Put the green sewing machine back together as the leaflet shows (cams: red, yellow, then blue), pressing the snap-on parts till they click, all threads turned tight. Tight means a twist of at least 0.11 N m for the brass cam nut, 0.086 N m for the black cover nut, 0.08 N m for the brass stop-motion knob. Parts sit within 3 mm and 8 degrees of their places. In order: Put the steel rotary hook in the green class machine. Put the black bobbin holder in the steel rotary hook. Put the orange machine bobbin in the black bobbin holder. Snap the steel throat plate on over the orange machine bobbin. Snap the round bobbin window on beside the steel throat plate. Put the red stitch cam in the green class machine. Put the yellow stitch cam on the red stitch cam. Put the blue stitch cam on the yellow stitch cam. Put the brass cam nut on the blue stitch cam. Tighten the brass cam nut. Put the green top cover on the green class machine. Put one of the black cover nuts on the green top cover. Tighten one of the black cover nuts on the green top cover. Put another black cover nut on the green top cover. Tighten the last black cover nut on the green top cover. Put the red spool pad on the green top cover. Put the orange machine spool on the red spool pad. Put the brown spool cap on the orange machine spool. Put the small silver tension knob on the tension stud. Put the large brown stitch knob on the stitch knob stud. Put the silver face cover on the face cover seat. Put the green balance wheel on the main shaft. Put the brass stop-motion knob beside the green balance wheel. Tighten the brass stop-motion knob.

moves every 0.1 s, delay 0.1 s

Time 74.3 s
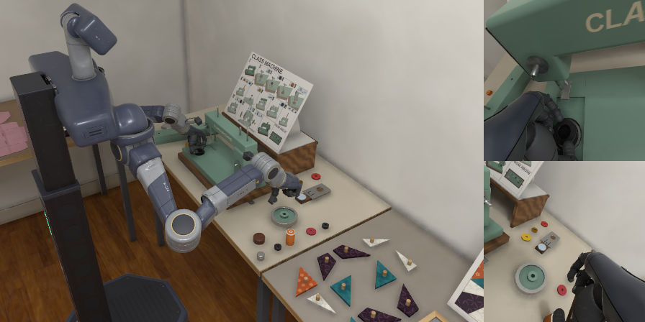C534 R534734538497599511574495567032t516514608i516579609m507544574r490540566l479539559e463700461 L455763652515596478455487412021t518478607i517429608m506455563r490457556l478458551e359724657

L498500499
hold
L498500499
hold
L499500500
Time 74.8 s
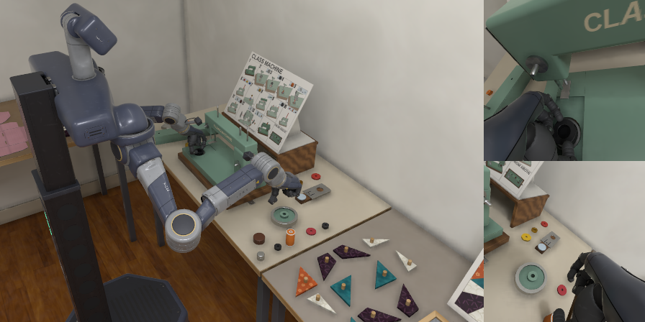C534 R534734538497599511574495567032t516514608i516579609m507544574r490540566l479539559e463700461 L455762652515597479455487412021t517478606i517429608m506455563r490457556l478458551e359724657

L500500500
hold
L499500501
L499501501
L498502501
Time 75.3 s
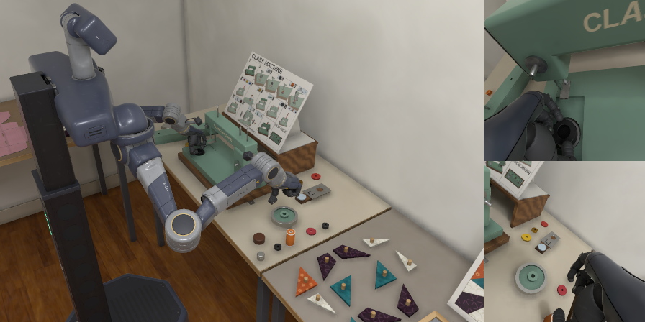C534 R534734538497599511574495567032t516514608i516579609m507544574r490540566l479539559e463700461 L455763652515596478455487412021t516478606i517429608m506455563r490457556l478458551e359724657

hold
L498501501
hold
hold
L498499501
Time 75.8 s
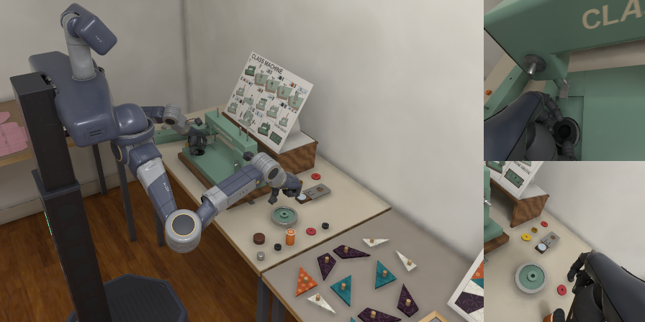C534 R534734538497599511575495567032t516514608i516579609m507544574r490540566l479539559e463700461 L456763652515596478455487412021t517478606i517429608m506455563r490457556l478458551e359724656

L498498501
L498497501
L498496500
L498496500
L499497500
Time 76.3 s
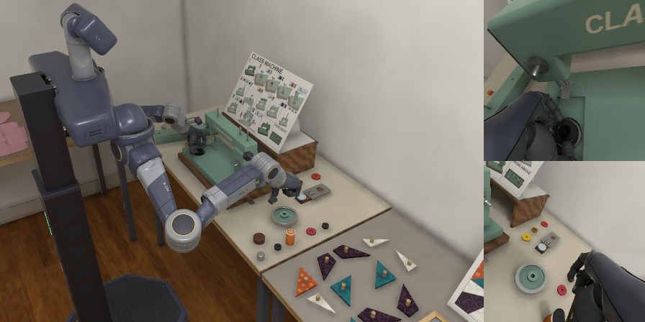C534 R534734539497599511574495567032t516514608i516579609m507544574r490540566l479539559e463700461 L455762652515597479455487412021t516478606i517429608m506455563r490457556l478458551e359724657

hold
Lt501496499
hold
L499499500
hold
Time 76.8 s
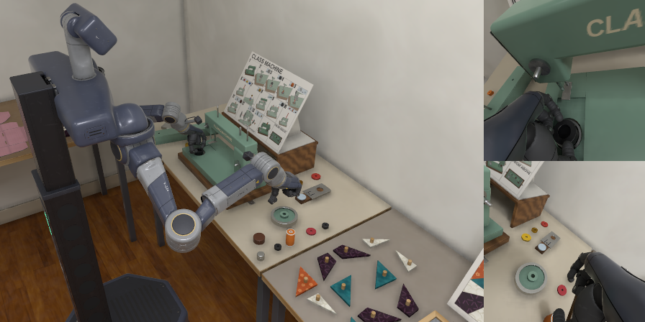C534 R534734539497599511574495567032t516514608i516579609m507544574r490540566l479539559e463700461 L455762652515597479455487412021t517478606i517429608m506455563r490457556l478458551e359724657

L499499499502500499500
L499500499503500498500
L499501499503500498500
L499501500504500498500
L499501500
